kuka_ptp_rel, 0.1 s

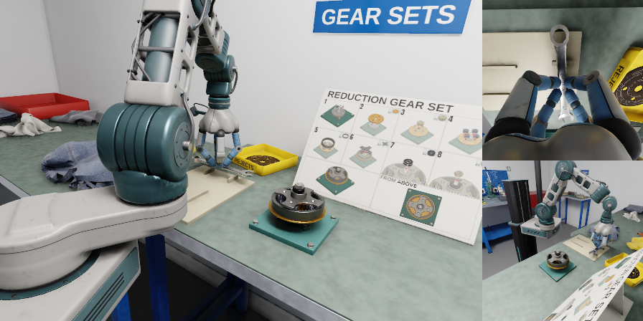R joints 52 -51 22 105 0 53 69, 543 -139 54, 0 0 -100, 34 -94 0, 17, tips 0 -17 155, 16 0 155, 0 19 156, -15 0 155. Torso joints 578. Base. Camera -241 -349 371, 92 17 -36, 20 -98 4

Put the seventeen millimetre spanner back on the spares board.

PTP_REL {A1 -0.15, A2 0.16, A3 0.50, A4 0.15, A5 -0.03, A6 -0.63, A7 0.74}
GRIP(2.3)
